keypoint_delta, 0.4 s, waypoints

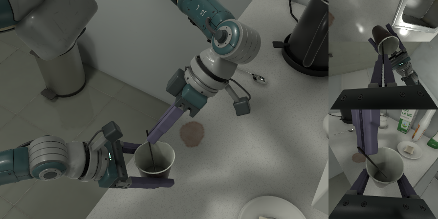R 1 617 324, 81 55 22, 26 0 -96, 59. L -14 539 350, -55 81 -22, -14 -35 -93, 4. Camera 723, 1 80 60, 100 -1 0

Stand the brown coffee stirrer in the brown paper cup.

R500500500501500496499500504 L501500500496493482501506520
